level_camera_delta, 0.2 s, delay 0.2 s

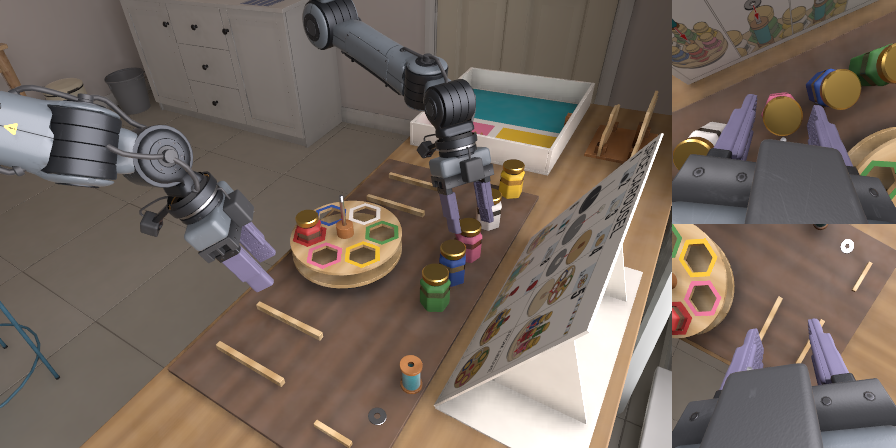R -152 450 492, 42 91 2, 6 0 -100, 50. L 183 548 677, 15 91 -38, -93 0 -36, 56. Base. Camera 1402, -6 62 79, 99 10 0

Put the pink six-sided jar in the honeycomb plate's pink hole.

R500500501500500500500 L500509498500500500473
